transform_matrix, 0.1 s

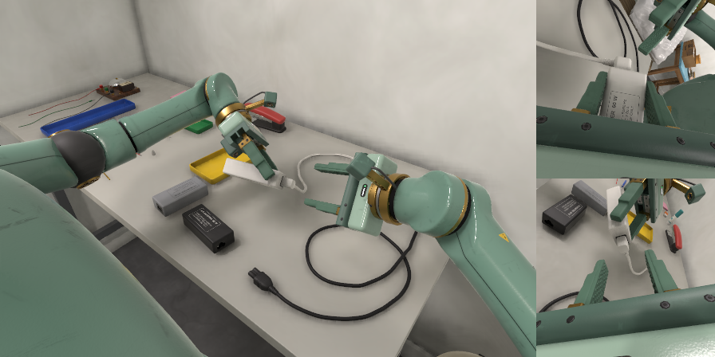R 560 -13 130, 30 89 -35, 71 4 71, 50. L 576 83 112, -37 -81 -46, -74 -5 67, 48. Camera 122 -162 475, 71 40 -58, 48 -88 -2
right matrix: -0.637 0.708 0.304 0.560 0.464 0.037 0.885 -0.013 0.615 0.705 -0.352 0.130; gripper: 0.050
left matrix: 0.566 -0.737 -0.369 0.576 -0.591 -0.051 -0.805 0.083 0.575 0.674 -0.465 0.112; gripper: 0.048

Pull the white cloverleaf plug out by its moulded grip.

right matrix: -0.638 0.708 0.304 0.560 0.463 0.037 0.885 -0.013 0.615 0.706 -0.351 0.130
left matrix: 0.590 -0.708 -0.389 0.576 -0.593 -0.054 -0.803 0.085 0.548 0.704 -0.452 0.115; gripper: 0.038
